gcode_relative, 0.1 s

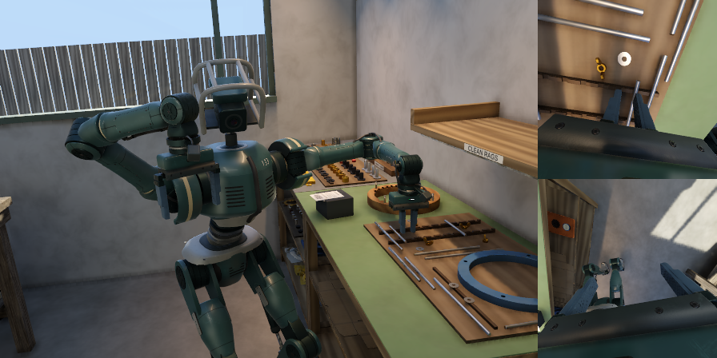R 383 -323 315, 0 0 -100, 0 -100 0, 110. L 421 383 57, 0 0 -100, -53 -85 0, 22. Base. Camera 1203 -693 623, -78 55 -28, 59 80 -7

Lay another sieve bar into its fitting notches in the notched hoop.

T2 G91 G1 X13.4 Y-20.2 Z-0.2 A-0.1 B-0.1 C0.4 S22.0
